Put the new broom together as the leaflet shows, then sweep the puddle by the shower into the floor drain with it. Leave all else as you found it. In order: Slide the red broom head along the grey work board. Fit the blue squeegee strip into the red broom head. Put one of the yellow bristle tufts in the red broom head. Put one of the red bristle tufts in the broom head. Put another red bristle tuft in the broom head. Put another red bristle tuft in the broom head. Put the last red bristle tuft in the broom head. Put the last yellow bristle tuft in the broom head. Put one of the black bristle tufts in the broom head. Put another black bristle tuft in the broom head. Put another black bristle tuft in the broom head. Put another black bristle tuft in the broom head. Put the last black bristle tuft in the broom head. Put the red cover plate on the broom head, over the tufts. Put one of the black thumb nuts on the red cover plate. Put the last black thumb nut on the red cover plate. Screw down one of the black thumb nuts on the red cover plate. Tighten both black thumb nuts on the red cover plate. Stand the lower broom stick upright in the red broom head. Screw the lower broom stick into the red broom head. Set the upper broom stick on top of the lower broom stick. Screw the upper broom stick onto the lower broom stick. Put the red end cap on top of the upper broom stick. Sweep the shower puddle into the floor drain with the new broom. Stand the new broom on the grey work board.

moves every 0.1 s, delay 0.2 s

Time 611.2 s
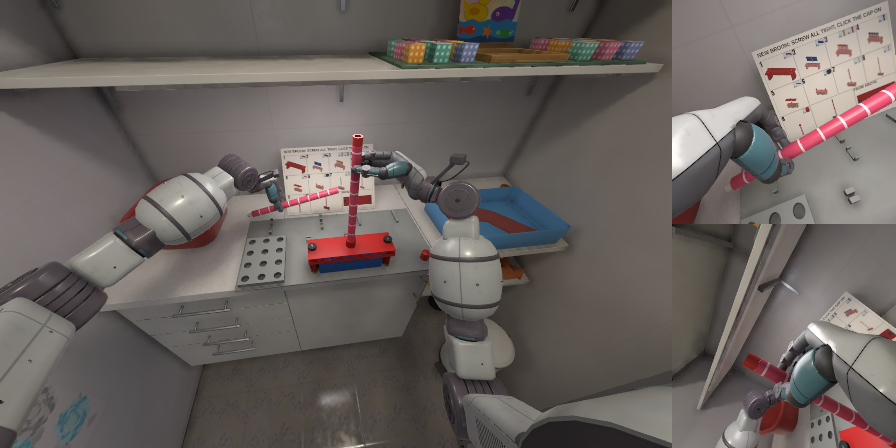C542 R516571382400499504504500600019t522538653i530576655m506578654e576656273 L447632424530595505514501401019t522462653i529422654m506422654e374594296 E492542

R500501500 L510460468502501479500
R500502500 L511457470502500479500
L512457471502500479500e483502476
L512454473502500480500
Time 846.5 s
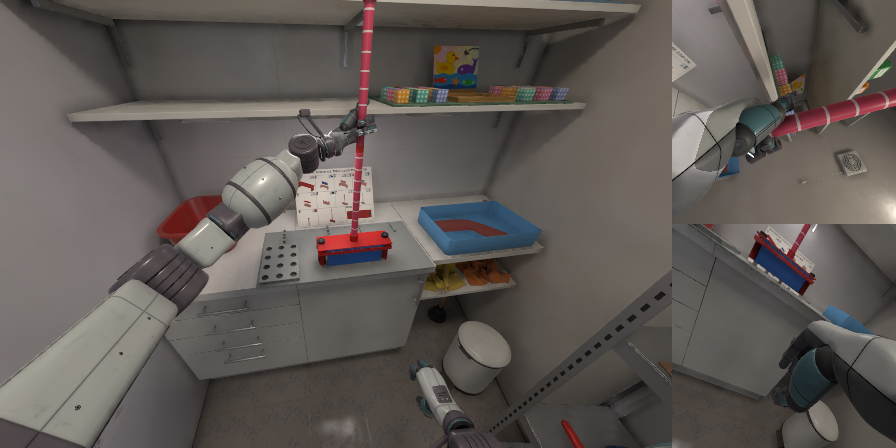C534 R562698320499594534498466594037t522530653i529586654m506587654e574648164 L535530425592467478473489404000t584382598i531456579m507452568e419586322 E490534

Le497495500
Le497494500
Le497494500
Le497496500
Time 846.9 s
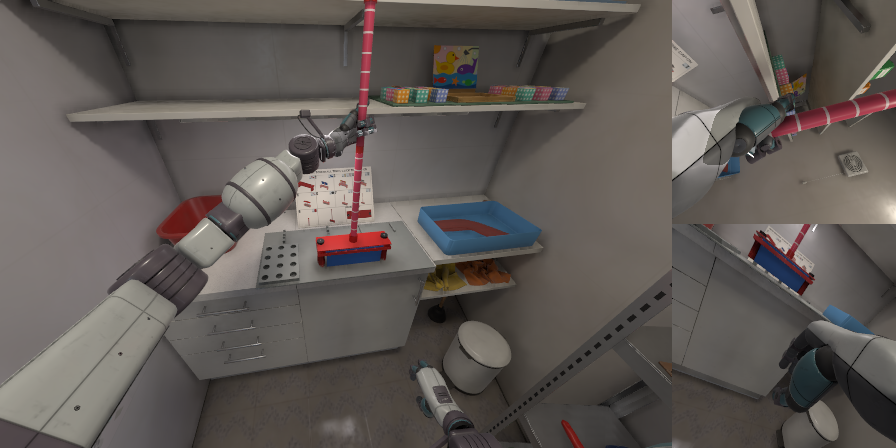C534 R562698320499594534498466594037t522530653i529586654m506587654e574648164 L535531426592467479474489404000t584382598i531456579m507452568e419586322 E490534

Le497495500
Le497495500
Le497495500
Le497495500
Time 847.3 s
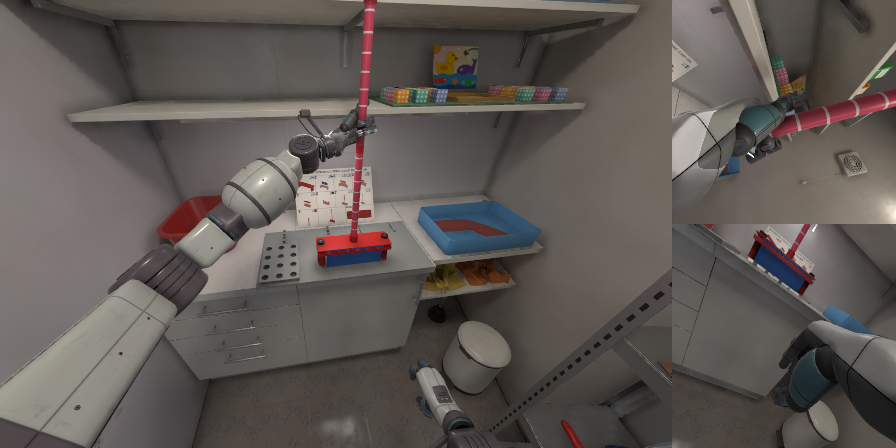C534 R562699320499594534498466594037t522530653i529586654m506587654e574648164 L535531426592467479474489404000t584382598i531456579m507452568e419586322 E490534

Le497495500
Le496494500
Le496495500
Le497495500
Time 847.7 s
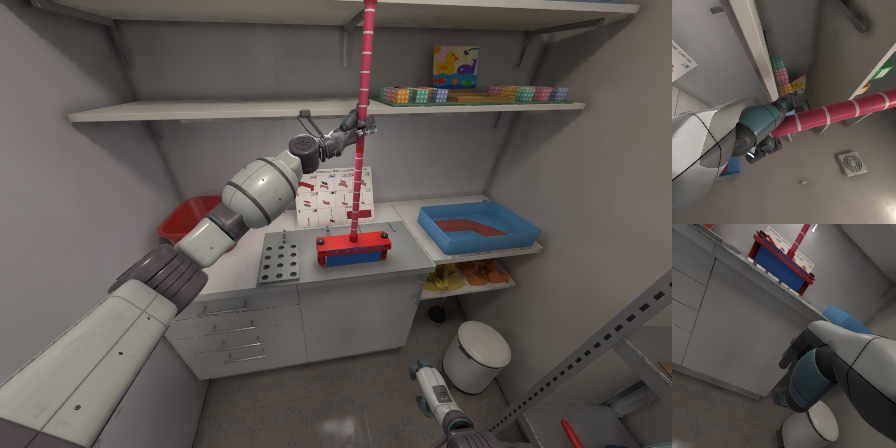C534 R562698320499594534498466594037t522530653i529586654m506587654e574648164 L535531426592467479474489404000t584382598i531456579m507452568e419586322 E490534

Le497495500
Le497495500
L500500498501500502500e496498499
L498501497501500501500e495500498
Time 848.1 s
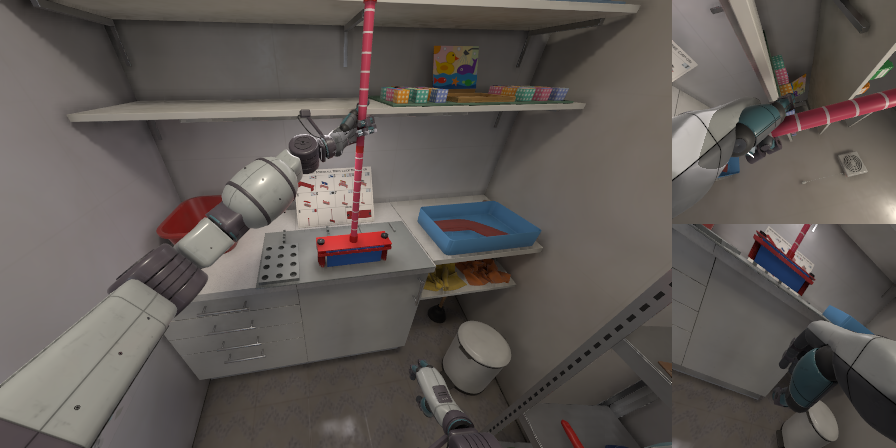C534 R562698320499594534498466594037t522530653i529586654m506587654e574648164 L535530426592467479474489404000t584382598i531456579m507452568e419586322 E490534

L497502496e494501497
L496502496501500501500e495502497
L497502496502500501500e496501498
L499502497e496500499
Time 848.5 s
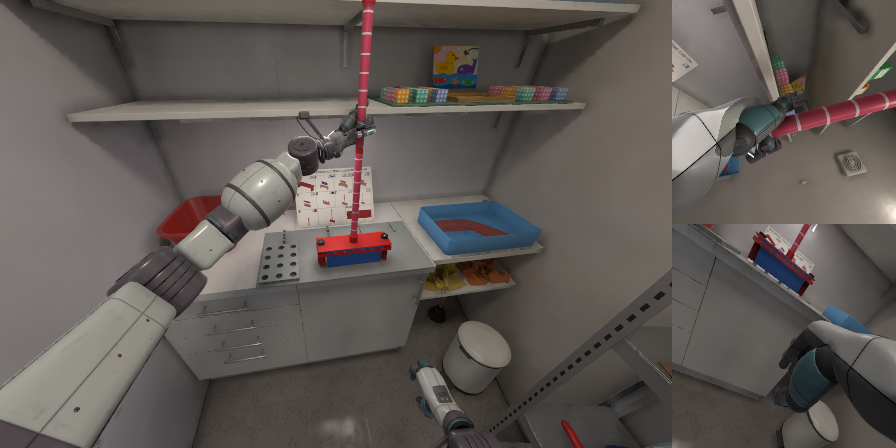C534 R562698320499594534498466594037t522530653i529586654m506587654e574648164 L535532425592467479474490404000t584382598i531456579m507452568e418587321 E490534

L500502498e497499499
L501503499e498499499
L500502499e499498499
L500502499e498498500
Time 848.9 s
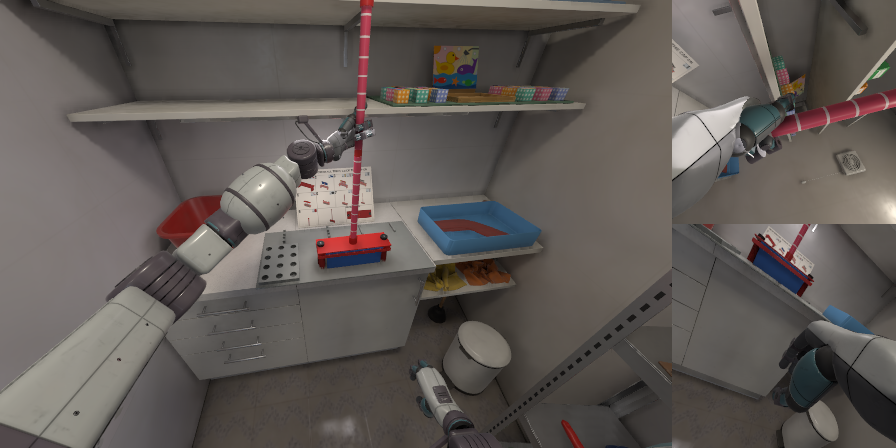C534 R562698320499594534498466594037t522530653i529586654m506587654e574648164 L534534424592466478474491404000t584382598i531456579m507452568e418590320 E490534

L500502499e498498500
L501501499e498497500
L501500499e498496500
L500501499e498497500
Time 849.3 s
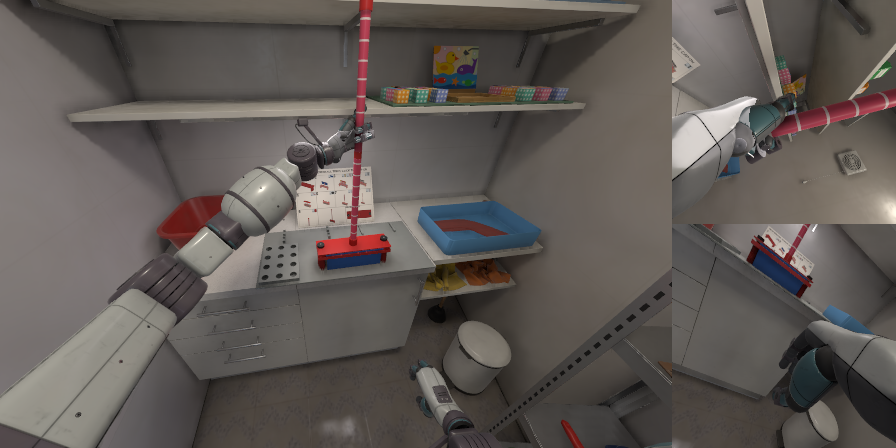C534 R562699320499594534498466594037t522530653i529586654m506587654e574648164 L534535424592466478474491404000t584382598i531456579m507452568e418591320 E490534

L500501499e498498500
L500502500e498499500
L500498500
L500498500
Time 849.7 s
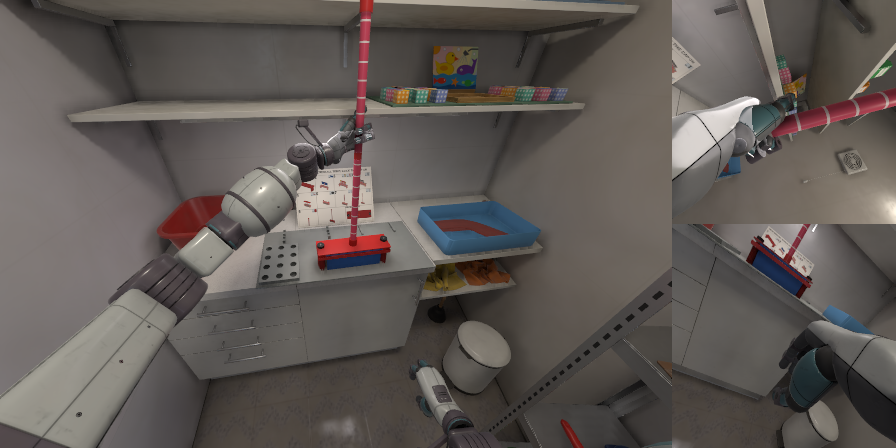C534 R562699320499594534498466594037t522530653i529586654m506587654e574648164 L534535424592467478474491404000t584382598i531456579m507452568e418591321 E490534

hold
hold
hold
hold
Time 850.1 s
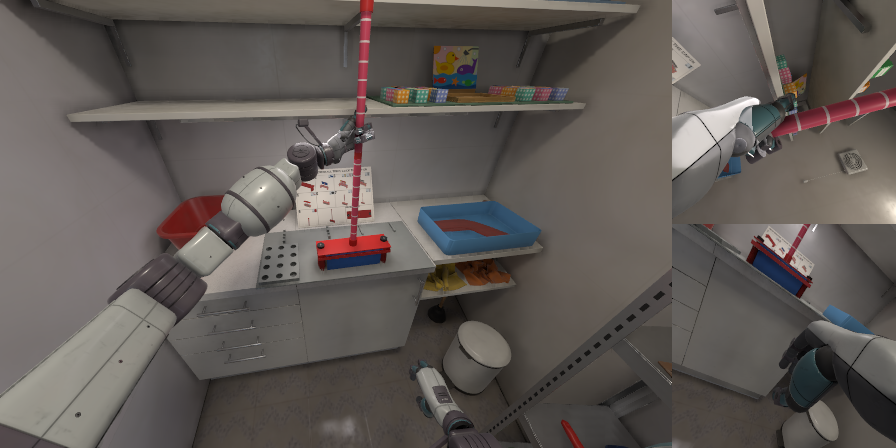C534 R562699320499594534498466594037t522530653i529586654m506587654e574648164 L534535424592467478474491404000t584382598i531456579m507452568e418590320 E490534

L500499499i501500494m500498495
L500501500500500499500i500498507m500500509
Li500482533m500491540
Li501455546m500460564
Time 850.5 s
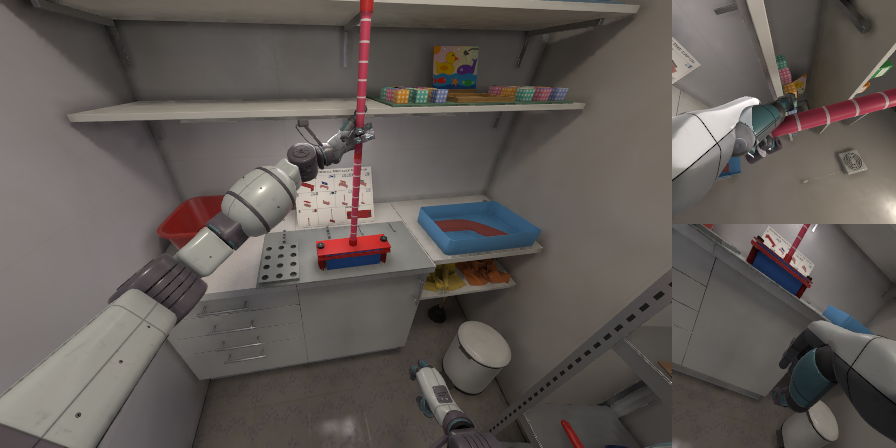C534 R562698320499594534498466594037t522530653i529586654m506587654e574648164 L534535424592467478474491404000t584382598i531456578m507453567e418591320 E490534

Li502450536m499448554
Li502463515
Li501482506m500476507
Lm500489502
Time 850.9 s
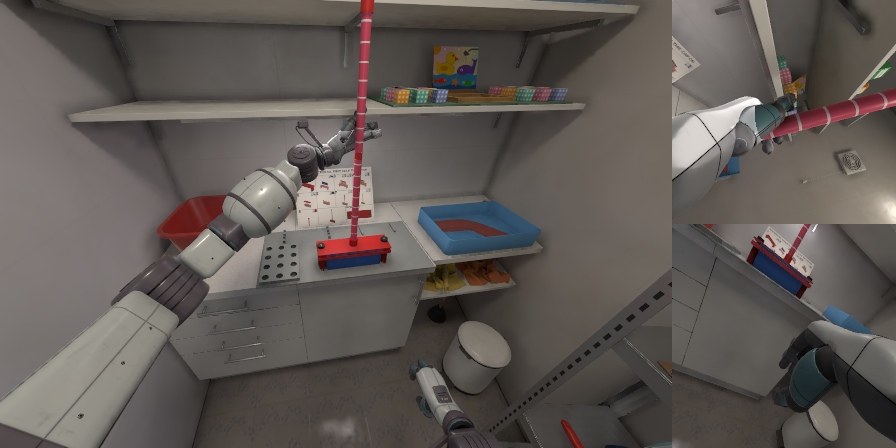C534 R562699320499594534498466594037t522530653i529586654m506587654e574648164 L534536425591466478474491404000t584382598i533411626m507411634e418591320 E490534

Lt499500500
hold
hold
hold
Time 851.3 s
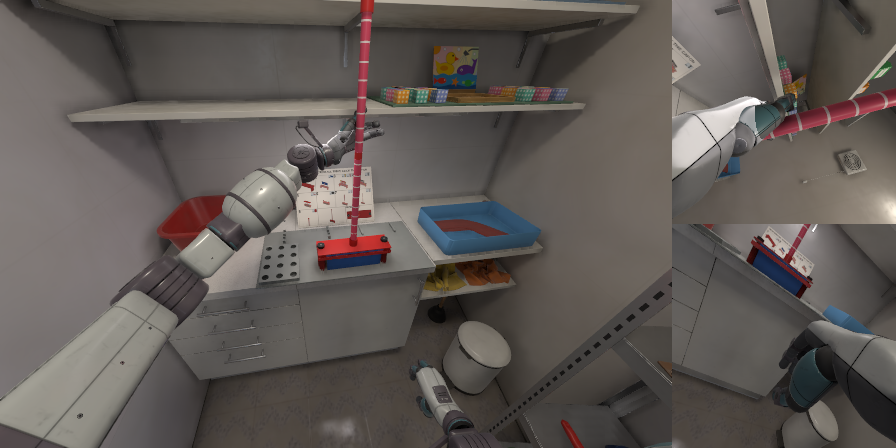C534 R562699320499594534498466594037t522530653i529586654m506587654e574648164 L534536424592466478474491404000t583382598i533400630m507396637e418591320 E490534

hold
hold
hold
hold
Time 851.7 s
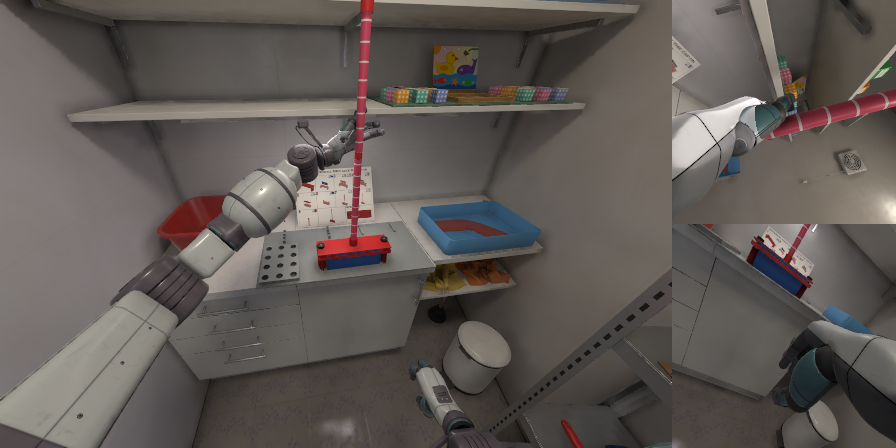C534 R562698320499594534498466594037t522530653i529586654m506587654e574648164 L534536424592466478474491404000t583382598i533400630m507395637e418591320 E490534

Lt501500500
hold
hold
hold
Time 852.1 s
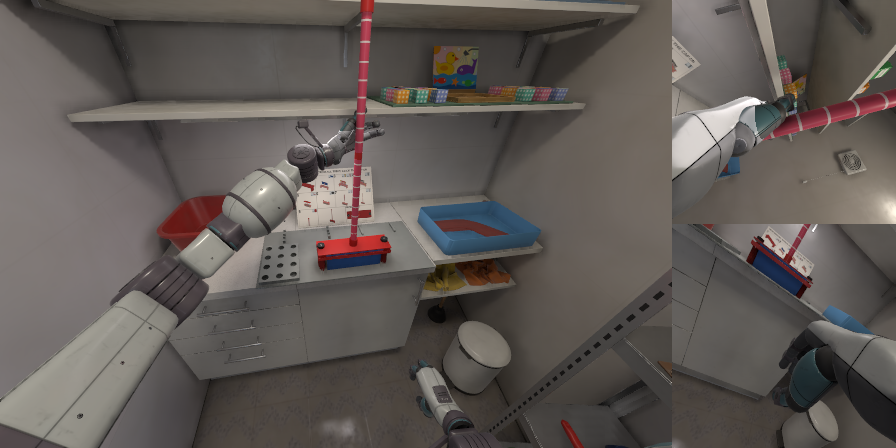C534 R562698320499594534498466594037t522530653i529586654m506587654e574648164 L534536424592466478474491404000t584382598i533400630m507395637e418591320 E490534

hold
hold
Lt499500500
hold
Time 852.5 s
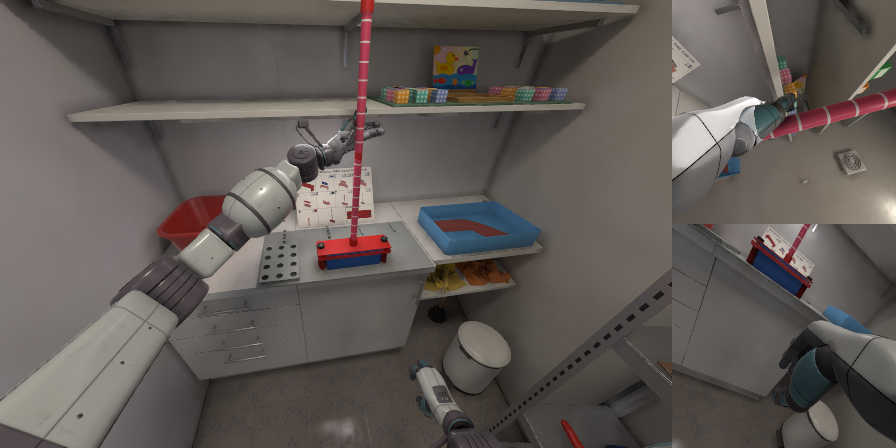C534 R562698320499594534498466594037t522530653i529586654m506587654e574648164 L534536424592466478474491404000t584382598i533400630m507395637e418591320 E490534

hold
L494500507
L486500514t500500501
L477500519
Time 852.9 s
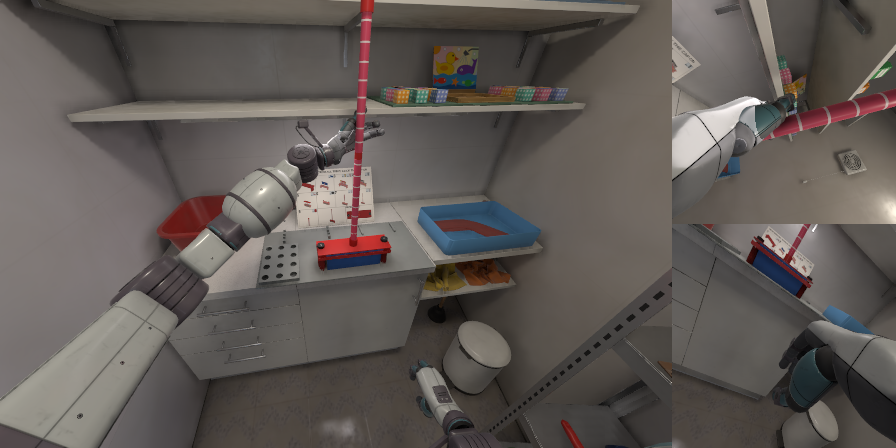C534 R562698320499594534498466594037t522530653i529586654m506587654e574648164 L534536424592466478474491404000t583382598i533400630m507395637e418591320 E490534

L470500518
L459499510
L451500500t500500499e471499490
L446500494
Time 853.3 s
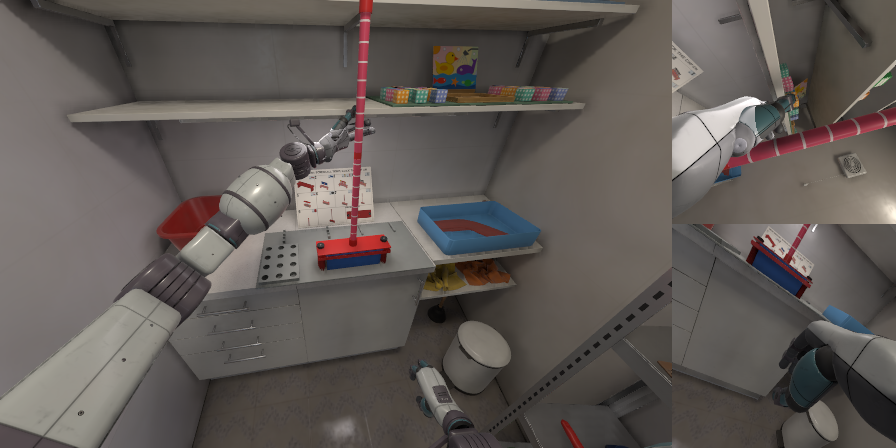C534 R562698320499594534498466594037t522530653i529586654m506587654e574648164 L526536431591466478474491404000t583382599i533400630m507395637e419591321 E490534

L447501490
L454512482
L465522471
L481529461e464528469
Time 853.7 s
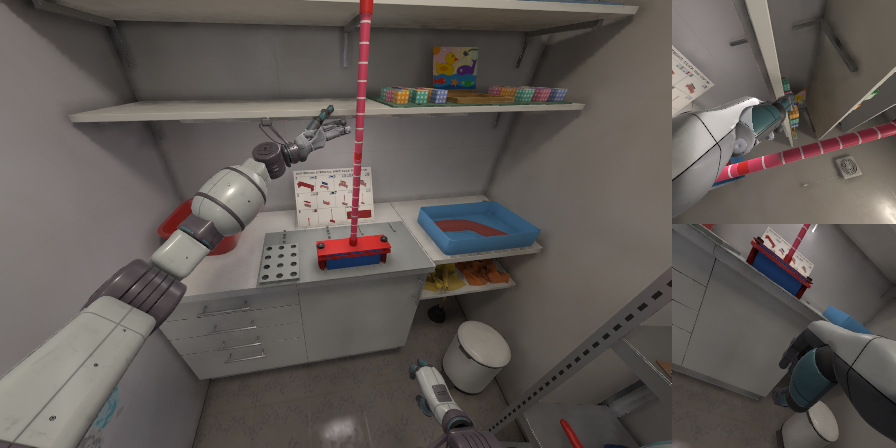C534 R562699321499594534498466594037t522530653i529586654m506587654e574648165 L505536430592466479474491404000t583382598i533400630m507395637e407592317 E490534

L495534455500501500500
L503538452
L505537454
L504531461
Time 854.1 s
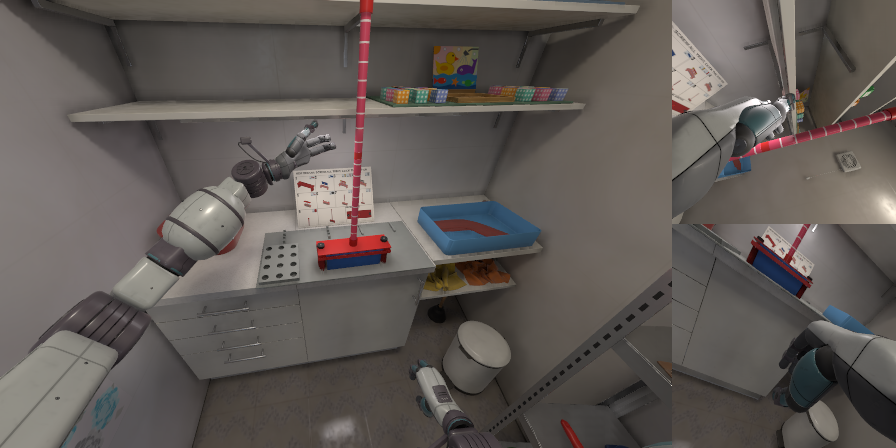C534 R562699320499594534498466594037t522530653i529586654m506587654e575648164 L496547416592466479475491404000t583382598i533400630m507395637e392602304 E490534

L503523471
L501513484
hold
hold
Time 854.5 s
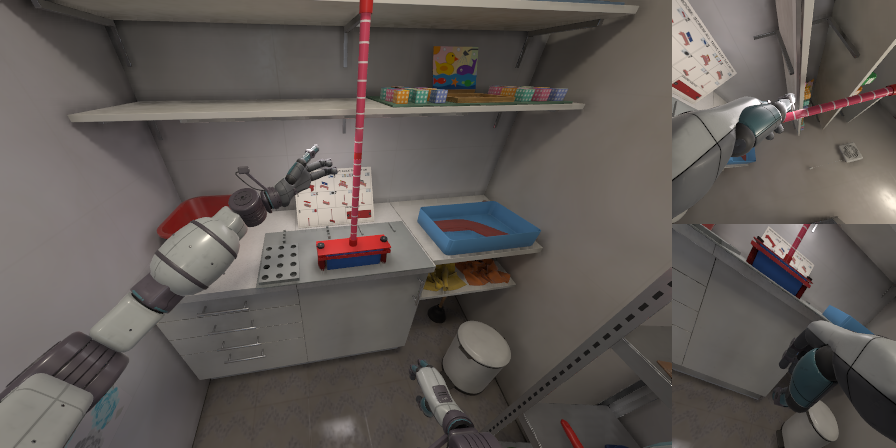C534 R562698321499594534498466594037t522530653i529586654m506587654e574648164 L497560399592466479474491404000t583382598i533400630m507395637e385614291 E490534

L501500501
hold
hold
hold
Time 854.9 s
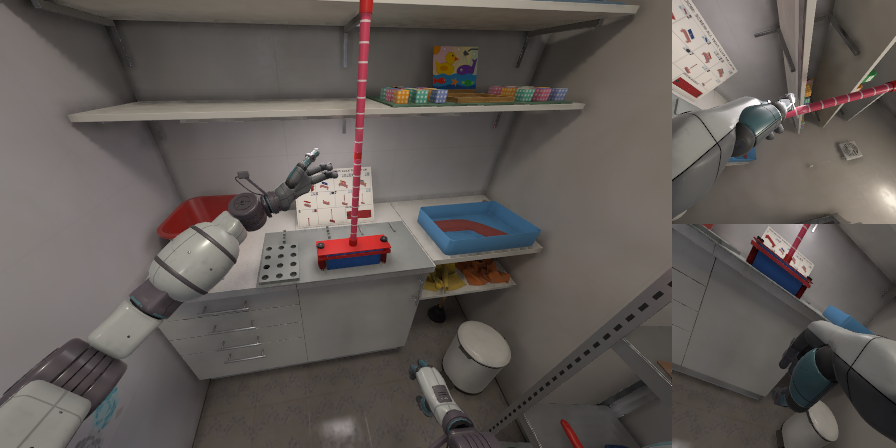C534 R562699320499594534498466594037t522530653i529586654m506587654e574648164 L497561398592466478474491404000t583382598i533400630m507395637e386614291 E490534

L501499500
hold
hold
hold
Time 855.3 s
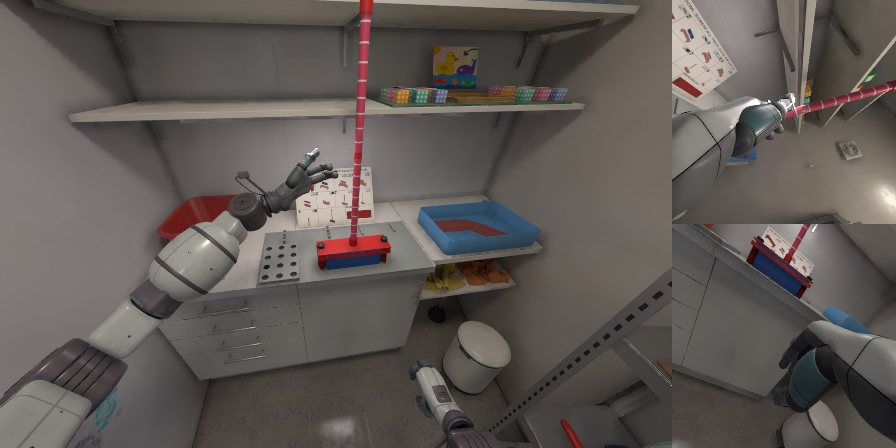C534 R562699320499594534498466594037t522530653i529586654m506587654e574648164 L498560398592466478474491404000t583382598i533400630m507395637e386614291 E490534

hold
hold
hold
hold
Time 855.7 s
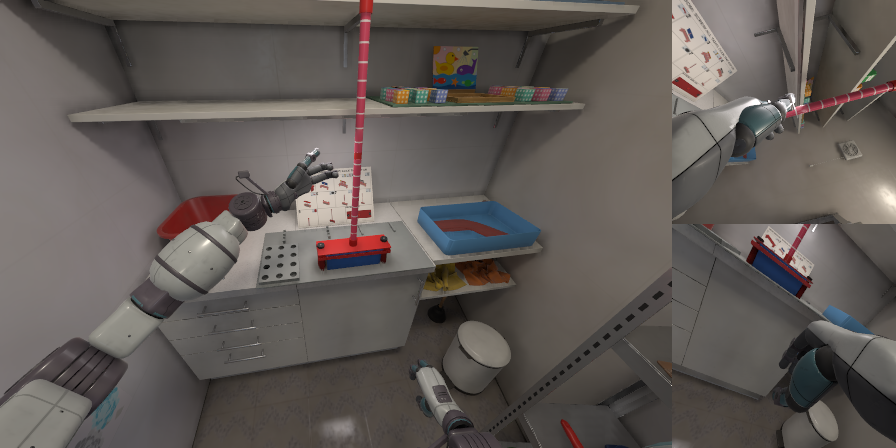C534 R562699320499594534498466594037t522530653i529586654m506587654e574648164 L498560398592466478474491404000t583382598i533400630m507395637e386614291 E490534

hold
hold
hold
hold
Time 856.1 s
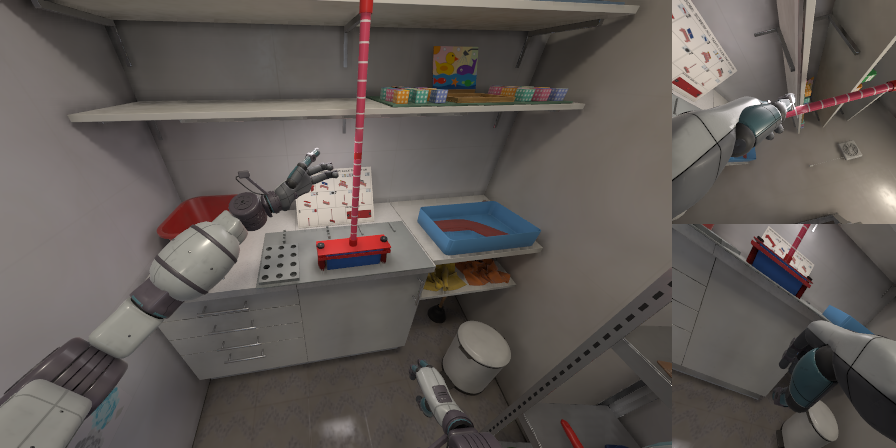C534 R562699320499594534498466594037t522530653i529586654m506587654e574648164 L498560398592466478474491404000t583382598i533400630m507395637e386614291 E490534

hold
hold
hold
hold
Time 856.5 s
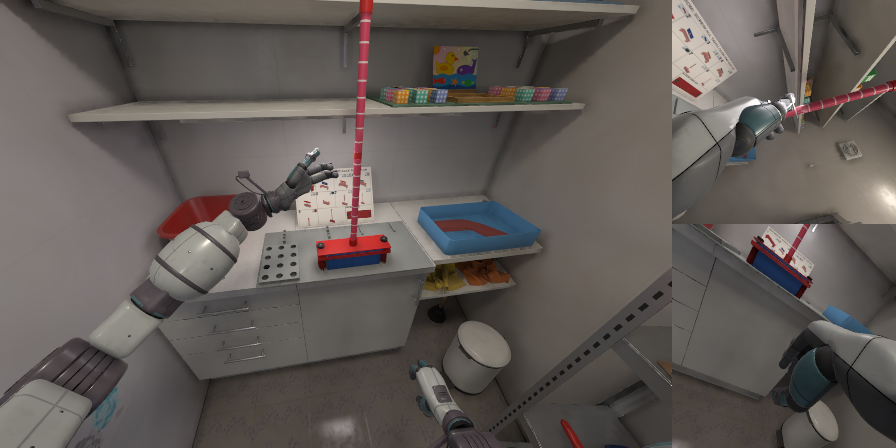C534 R562699320499594534498466594037t522530653i529586654m506587654e574648164 L498560398592466478474491404000t583382598i533400630m507395637e386614291 E490534

hold
hold
hold
hold
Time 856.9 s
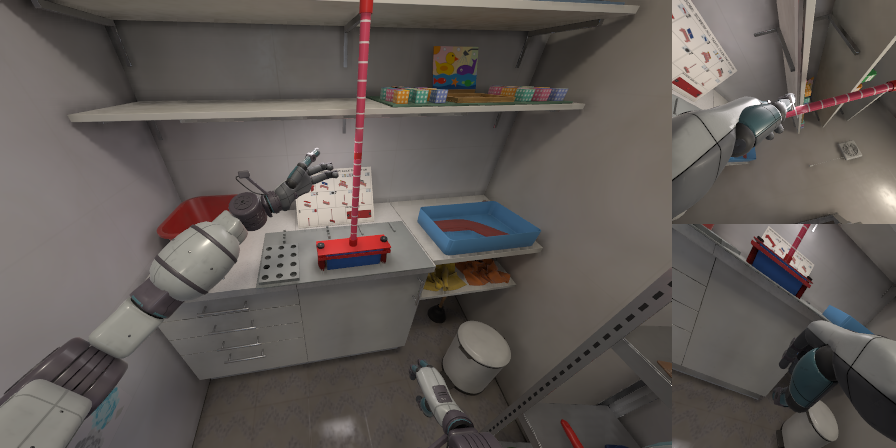C534 R562699320499594534498466594037t522530653i529586654m506587654e574648164 L498560398592466478474491404000t583382598i533400630m507395637e386614291 E490534

done
